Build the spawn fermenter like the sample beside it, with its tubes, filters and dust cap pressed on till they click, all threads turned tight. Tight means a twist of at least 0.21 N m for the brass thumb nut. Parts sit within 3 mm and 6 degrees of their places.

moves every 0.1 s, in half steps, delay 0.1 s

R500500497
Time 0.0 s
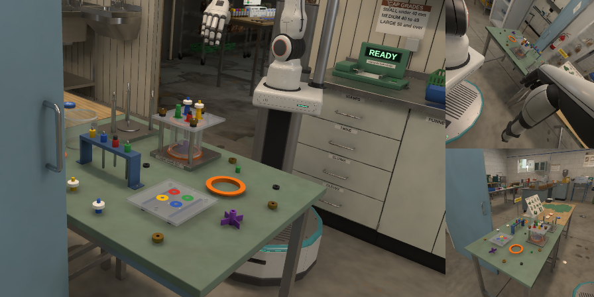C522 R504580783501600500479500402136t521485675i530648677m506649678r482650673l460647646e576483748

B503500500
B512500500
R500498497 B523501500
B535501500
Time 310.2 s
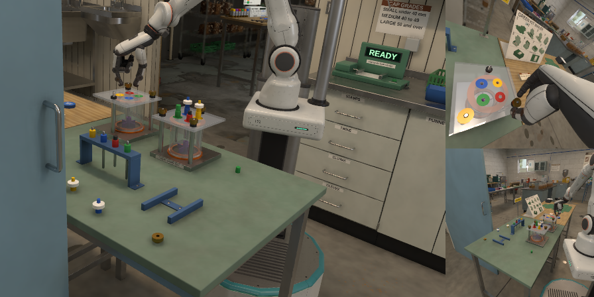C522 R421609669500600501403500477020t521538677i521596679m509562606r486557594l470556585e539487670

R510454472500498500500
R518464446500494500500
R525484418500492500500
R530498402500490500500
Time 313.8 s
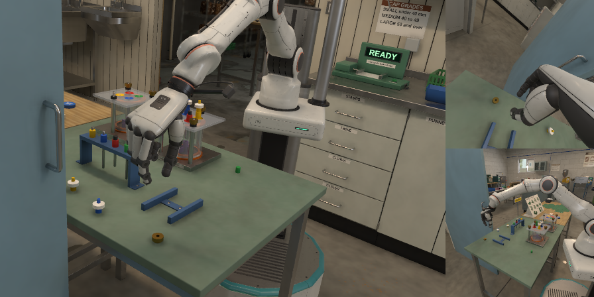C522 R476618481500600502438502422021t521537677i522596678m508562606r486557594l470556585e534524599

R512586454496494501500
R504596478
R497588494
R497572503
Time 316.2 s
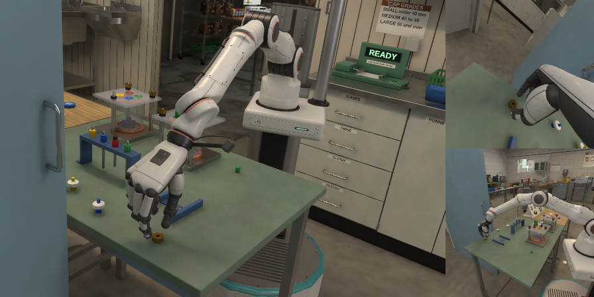C522 R478645474499600501440500420021t521537677i522596678m508562606r486557594l470556585e532539591

R500508503
R501510501501500499500
R501508501
R501508501
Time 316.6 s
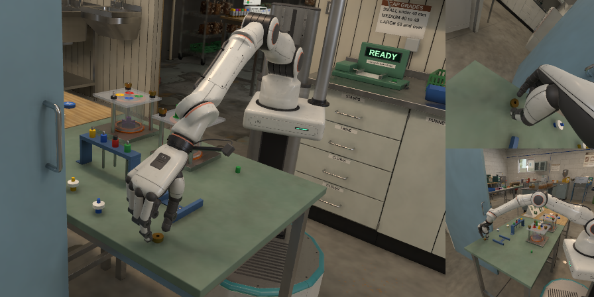C522 R478647475500600502440501420021t521537677i522596678m508562606r486557594l470556585e532541591

R500506503
R500508503
R500506503
R501502501
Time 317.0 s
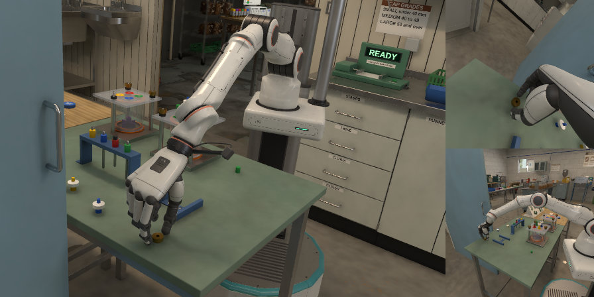C522 R478649475500600501440501420021t521537677i522596678m508562606r486557594l470556585e532542590

hold
hold
Rt500507500i500495500
Rt500512500i501490500m499500500
Rt500504500i500495500
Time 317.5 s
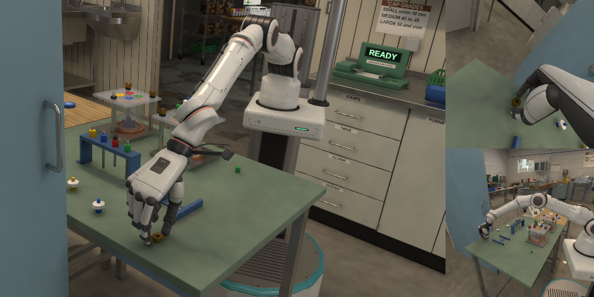C522 R478649475500600501440501420013t521543677i523592678m508562606r486557594l470556585e532542590

Rt500505499i500495499m499500498r500500499l500500499
Rt501507497i501493497m500499495r500500496l501500496
Rt501510497i501491497
Rm501500495r499500496l501501496
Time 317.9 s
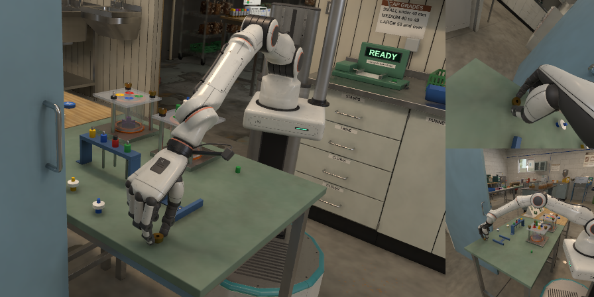C522 R478649475500600501440501420009t521545676i523589677m508561602r486557590l470556581e532542590

Rt501509498i500492498m501500495r499500496l501501496
Rr500500496
Rm501500496r500501496l500501497
Ri500492498m501500496r500501496l500501497
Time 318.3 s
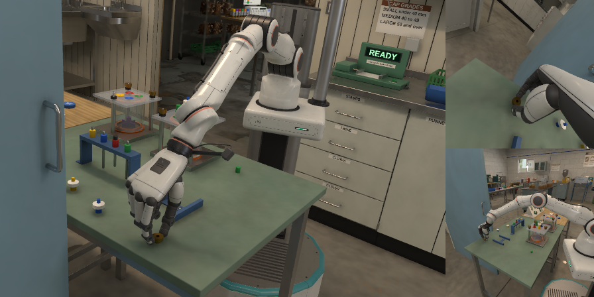C522 R478649475500600501440501420009t521545676i523589678m509561596r486557586l470557577e532542590

R501486501m500500496r500501496l500501497
R501468501m500500496r500501496l500501497
R500444503
R500424503t501505499i501495499m500501497r499502498l500501498
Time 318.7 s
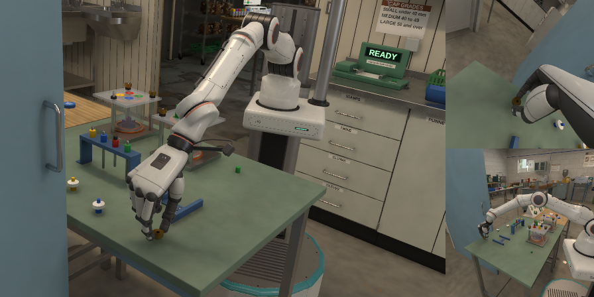C522 R478643475500600501440501420009t521545676i522589678m509562591r486558581l469558573e533538591

R497412511t500504499m500502499r499502499l500501500
R492404527t500503499i500496499m500501501r499501501l501500501
R482410549i500496499m500500503r500500502l501499502
R473428571t500505499i500495499
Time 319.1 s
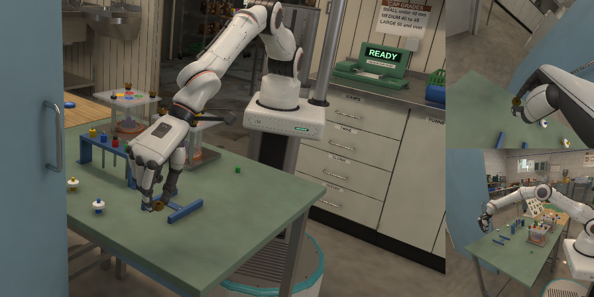C522 R476624480499600501440500420011t521544676i522590678m509563591r486560581l469559574e534526598

R466452591t500506499i501494499m500501500
R462470600t500507498i501493498m500501498r500501499l500501499
R462480603t500508498i501492498r500501498l500501498
R462486603i501491498m500501498
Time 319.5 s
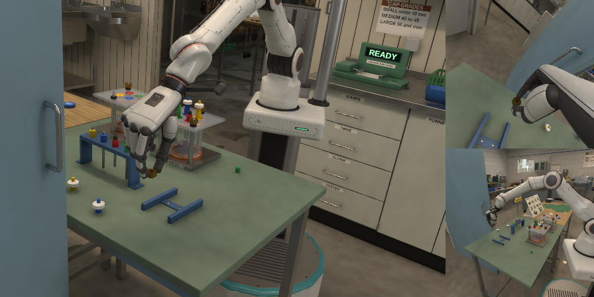C522 R468616500499600500440500420010t521545676i522589678m510563591r486560581l469559574e533511612

R462486603t501509498r499501498
R460484604i502491498
R462484603
R463484602
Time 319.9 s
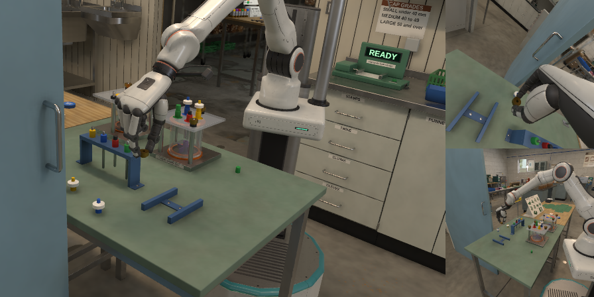C522 R459613522500600500440500420010t521545676i522589678m510564589r485561580l469559573e532501624

R462484603
R460484602
R460486602
R462484603
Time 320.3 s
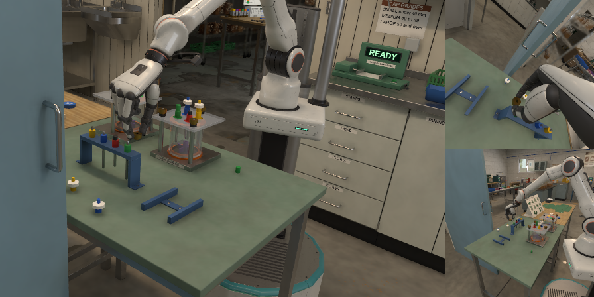C522 R451610544500600500440500420010t521545676i522589678m510564589r485561580l469559573e533496636

R463484602
R463484602
R462484603
R462482603
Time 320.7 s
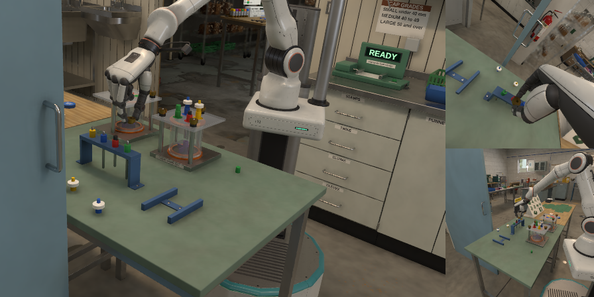C522 R442607566500600500440500420010t521545676i522589678m510564589r485561580l469559573e534492646

R463484602
R463486602
R462484600501500501500
R462484600
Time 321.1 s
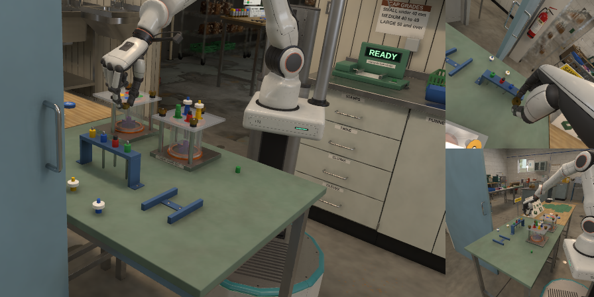C522 R434603587499600500440500420010t521545676i522589678m510564589r485561580l469559573e534490653

R462484603
R463484602
R463484602
R462484600
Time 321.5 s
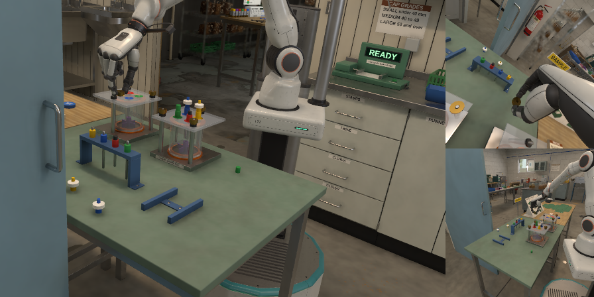C522 R425600610499600500440499420010t521545676i522589678m510564589r485561580l469559573e532490660

R462484600
R463488599
R468506584
R481534553
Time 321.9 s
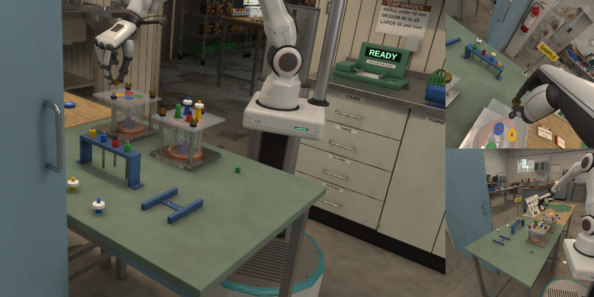C522 R417599630499600500440499420010t521545676i522589678m510564589r485561580l469559573e528492665

R492542524
R500520506
R503502500
hold
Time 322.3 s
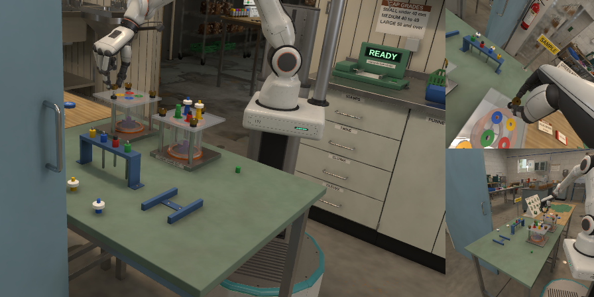C522 R416604634500600500440500420010t521545676i522589678m510564589r485561580l469559573e524493666

hold
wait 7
R504498499
hold
R503498497
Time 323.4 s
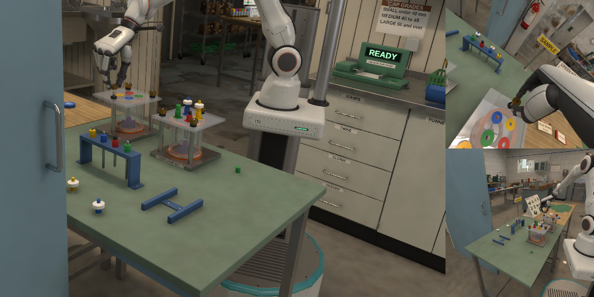C522 R416604633500600501440500420010t521545676i522589678m510564589r485561580l469559573e525493666

hold
hold
hold
R501500501
R501502504501500501500
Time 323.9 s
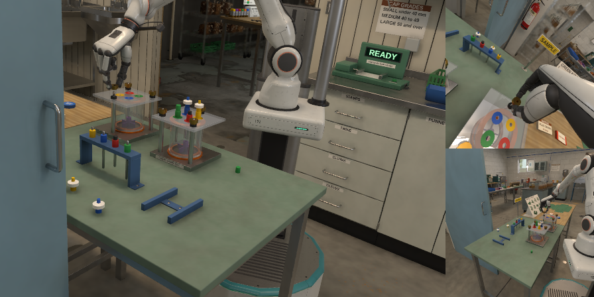C522 R416604633500600501440500420010t521545676i522589678m510564589r485561580l469559573e525493666

R501504501
R503504500
R503504500
R503502500
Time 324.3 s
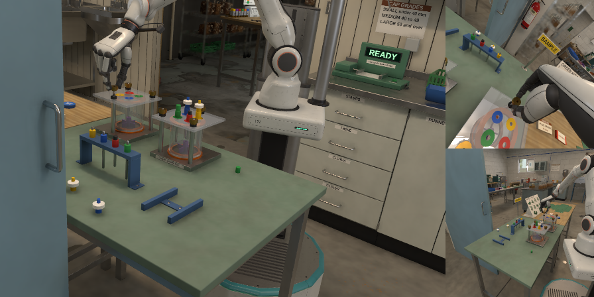C522 R416606634499600501440500420010t521545676i522589678m510564589r485561580l469559573e524493666

hold
R501500499
R501502499
R503502500
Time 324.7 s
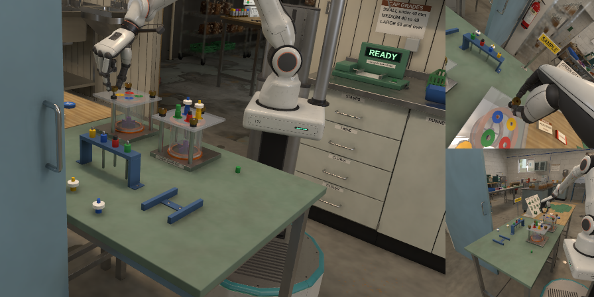C522 R416606634499600501440500420010t521545676i522589678m510564589r485561580l469559573e524494666

R503504500
R503506500
R503510500
R503510500i501490497
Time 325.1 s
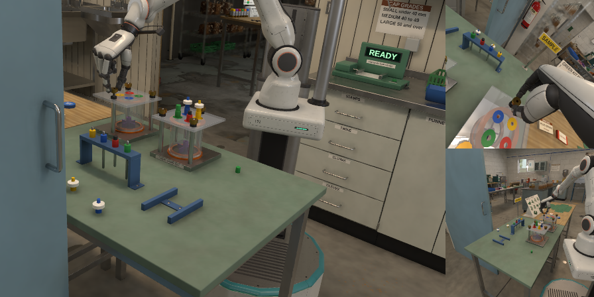C522 R416608634499600501440500420010t521545676i522589678m510564589r485561580l469559573e523494666

hold
R503502500
hold
R501502499
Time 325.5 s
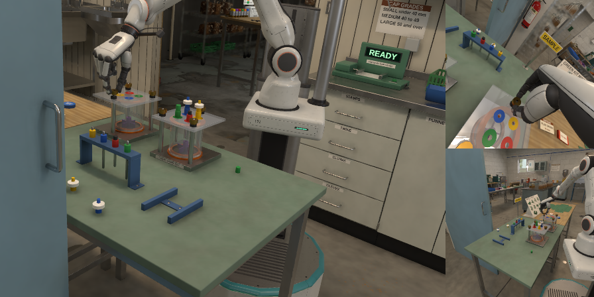C522 R416609634499600501440500420010t520545676i522589678m510564589r485561580l469559573e523494666

hold
hold
R503498500
hold
hold
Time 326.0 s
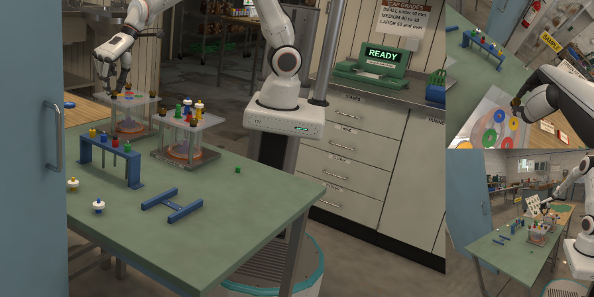C522 R416610634499600501440500420010t520545676i522589678m510564589r485561580l469559573e523494666

R503500500
hold
R503502500
hold
R503498500
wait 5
Rt501509498i501492498
Rt500501499i500499499m500500502r500499502l500500502
Rt500495500i500505500m500500503r500499503l500499503
Rt497496500i503504500m500499504r500499504
Rt490499500i509501500m500499504l501499502
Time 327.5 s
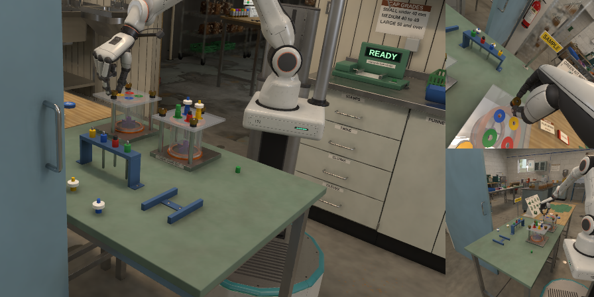C522 R416610634499600501440500420014t520542676i522592678m510564592r485560582l468559575e523494666

Rt484505500i515495500m500500503r500500502l501500502
Rt484509500i516491500m500500503r500500502l501500502
Rt490509500i509491500r500500502l501500502
Rt499509500i501491499m500500502
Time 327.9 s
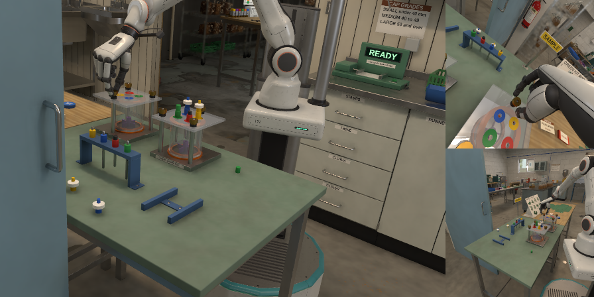C522 R416610634499600501440500420006t502547676i540586678m510563596r485559585l469558577e522494666

Rt506509499i495491498r500500501
Rt508509499i494491498r500499501l500500501
Rt507504500i495494499m500500501
Rt508503500i496495498r500500501
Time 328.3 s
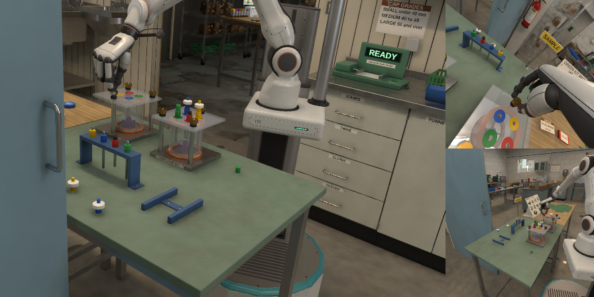C522 R416610634499600501440500420000t504554676i538581678m510564597r486559587l469558578e522494666

Rt509502500i495496498
Rt510502499i493496497r500500501l501500501
Rt511502498i492496497m500500501
Rt513504498i492495497
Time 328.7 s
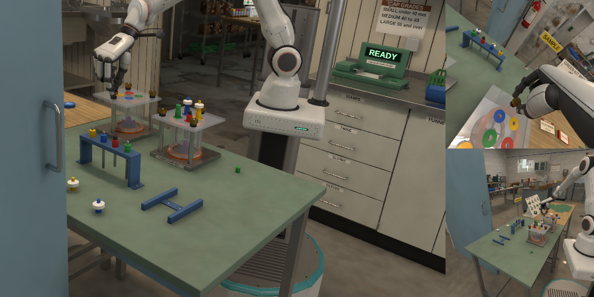C522 R416610634499600501440500420004t508550677i533586678m510564598r486559588l469558580e522494666

Rt513505498i493493498
Rt511507498i494492498
Rt508508498
Rt503498500i498501500
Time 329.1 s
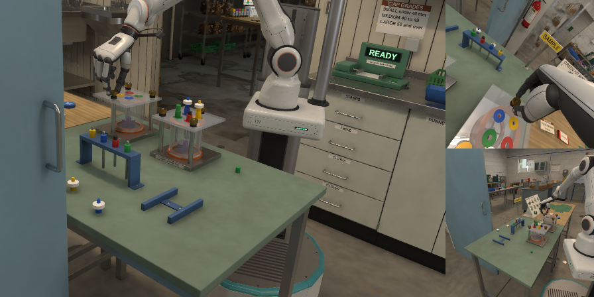C522 R415610634499600501440500420009t519546677i522589678m510563599r486559588l469558580e522494666

Rt502495500i499504500
Rt501495499i500504499
Rt494497499i506502499
Rt485502500i513497500
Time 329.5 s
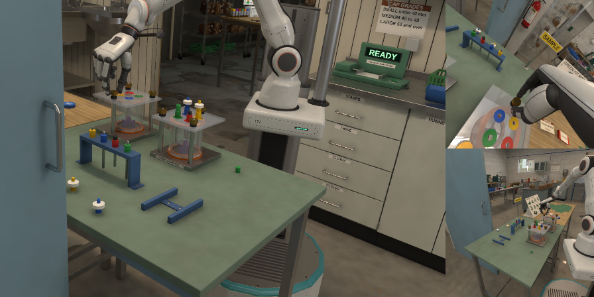C522 R416610634499600501440500420016t521541676i522593678m510564599r486559588l469558580e523494666

Rt481508500i517492500
Rt486511500i513490500
Rt495510500i505491499
Rt504509500i498492499
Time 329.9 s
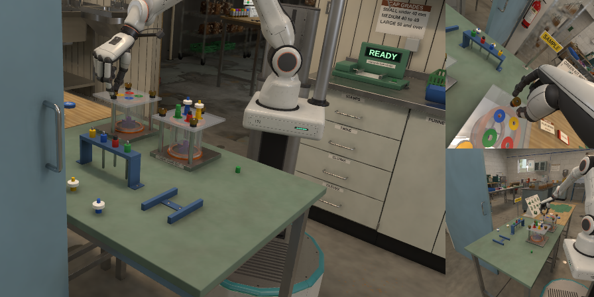C522 R416610634499600501440500420003t501549676i540584678m510564599r486559588l469558580e522494666

Rt508509499i495491498
Rt508505500i495493498
Rt507503500i495494498
Rt508503500i495495498
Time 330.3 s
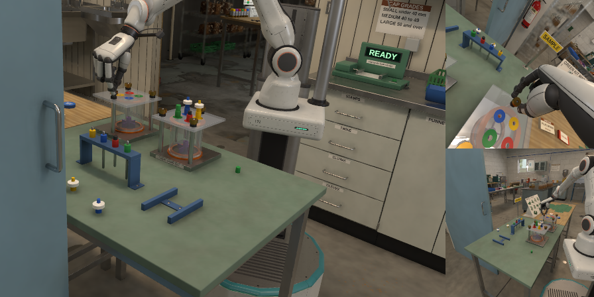C522 R416610634499600501440500420000t504554676i538582678m510564599r486559588l469558580e522494666

Rt510502499i494496497
Rt512502498i493496497
Rt513503498i492495497
R503498500t513504498i492494497
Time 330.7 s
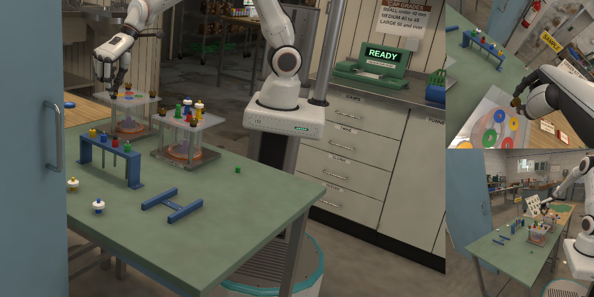C522 R416610634499600501440500420005t510549676i532587678m510564599r486559588l469558580e522494666

Rt511506498i493492498
Rt509508498i496492498
Rt504499500i497500500
Rt503496500i499503500
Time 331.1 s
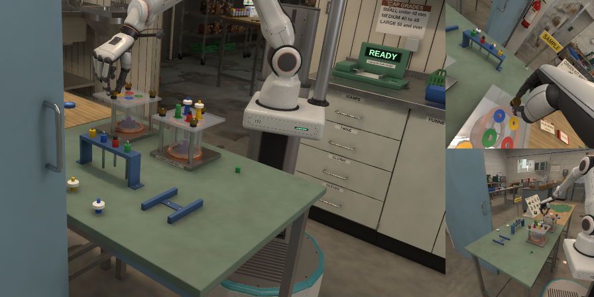C522 R415610634499600501440500420010t520545676i522589678m510564599r486559588l469558580e522494666

Rt502495500i499504500
Rt496497500i503503500
Rt488500500i511500500
Rt481506500i516494500
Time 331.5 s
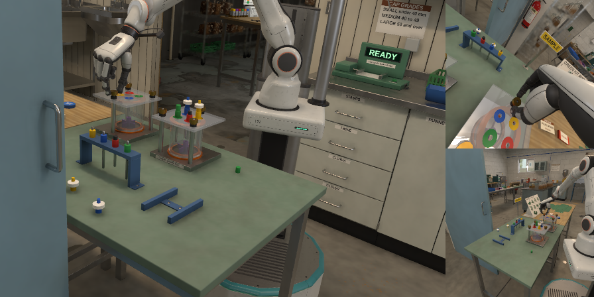C522 R416610634499600501440500420016t519541677i524593678m510564599r486559588l469558580e523494666

Rt483510500i516491500
Rt491510499i508491499
Rt501510499i500491498
Rt507509499i495491498
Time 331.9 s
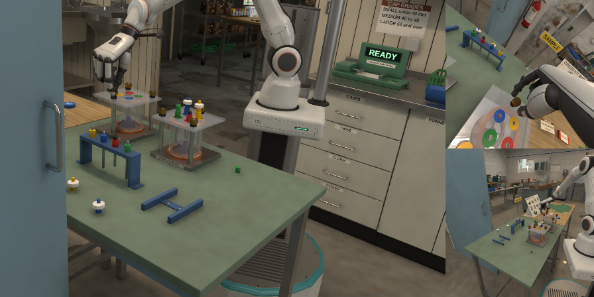C522 R416610634499600501440500420001t501551676i541583678m510564599r486559588l469558580e522494666

Rt508508500i495491498
Rt507504500i495494498
Rt508503500i495495498
Rt509502499i494496497
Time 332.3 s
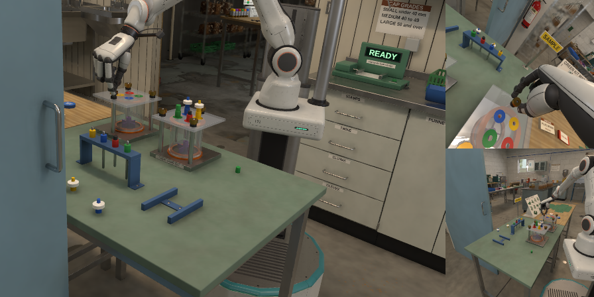C522 R416610634499600501440500420000t504553676i538582678m510564599r486559588l469558580e522494666

Rt511502499i493496498
Rt512503498i492495497
Rt512504498i492494497
Rt512506498i493493498
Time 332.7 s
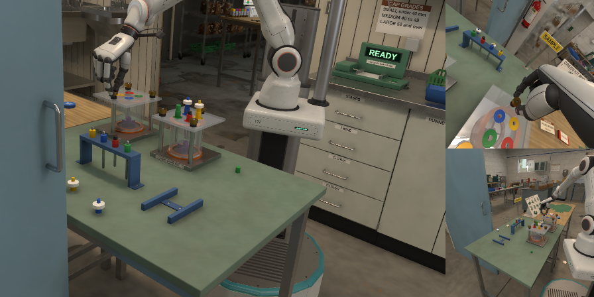C522 R416610634499600501440500420007t512548676i530587678m510564599r486559588l469558580e522494666

Rt511507498i495492498
hold
Rt503497500i498502500
Rt502495500i499505500
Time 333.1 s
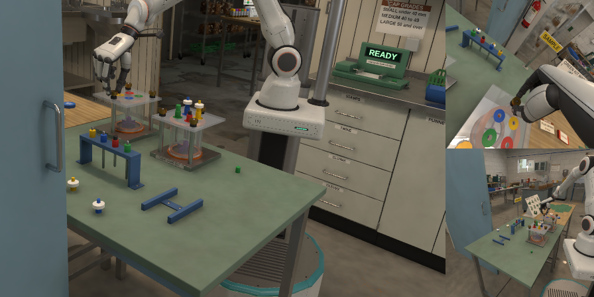C522 R415610634499600501440500420010t521545677i522589678m510564599r486559588l469558580e522494666

Rt499496500i500504500
Rt491499500i507501500
Rt484504500i515496500
Rt481509499i517492499
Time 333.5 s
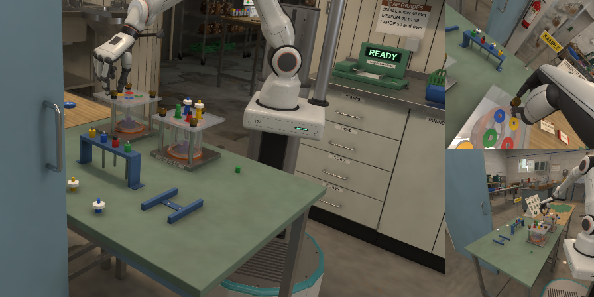C522 R416610634499600501440500420016t519541677i524593678m510564599r486559588l469558580e523494666

Rt488510499i512491499
Rt497509500i503491499
Rt505509500i497491499
Rt508509499i494491498
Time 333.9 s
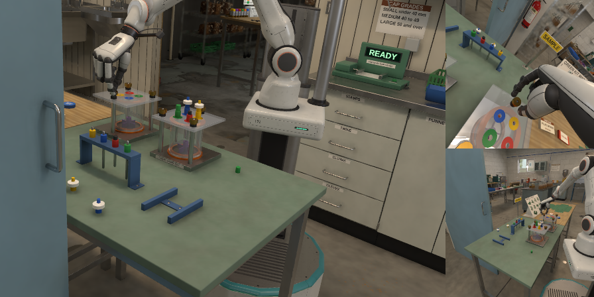C522 R416610634499600501440500420000t502552676i540582678m510564599r486559588l469558580e522494666

Rt507504500i495494498
Rt507503500
Rt509502500i495496498
Rt510502499i493496498
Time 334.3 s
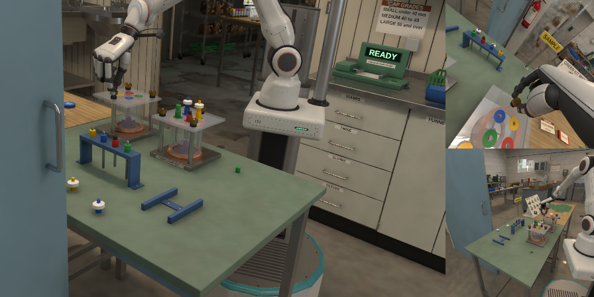C522 R416610634499600501440500420000t505553677i537582678m510564599r486559588l469558580e522494666

Rt511502498i492496497
Rt512504498i492495497
Rt513505498i493494497
Rt512507498i494493498
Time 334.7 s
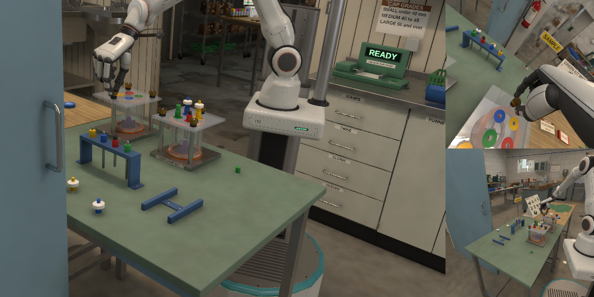C522 R416610634499600501440500420007t512547676i529587678m510564599r486559588l469558580e522494666

Rt510508498
R504498499t504498500i497501500
Rt503495500i499504500
Rt501495500
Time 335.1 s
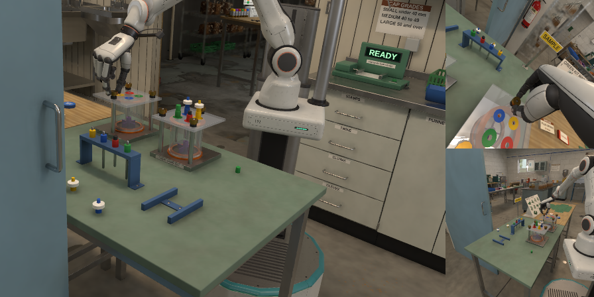C522 R415610634499600501440500420010t521545677i522590678m510564599r486559588l469558580e522494666

Rt495497500i505502500
Rt486502500i512498500
Rt481507500i516493500
Rt484510499i514491499
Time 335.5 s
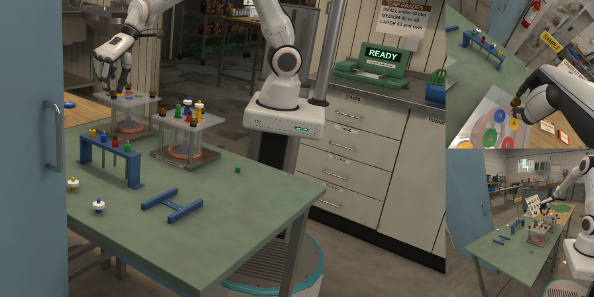C522 R416610634499600501440500420015t512542677i531591678m510564599r486559588l469558580e522494666

Rt493510499i506491499
Rt502510500i499492499
Rt507509500i495491499
Rt508505500
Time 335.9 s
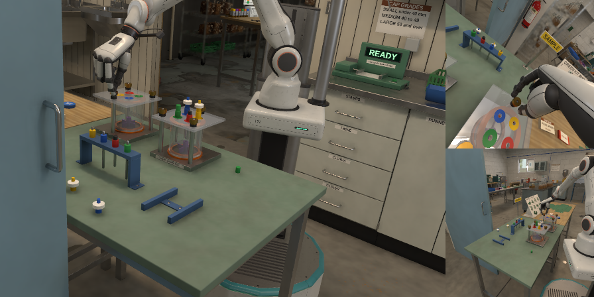C522 R416610634499600501440500420000t502553676i540582678m510564599r486559588l469558580e522494666

Rt508503500i496494498
Rt508503499i495495497
Rt510502499i494496497
Rt512502498i493496497
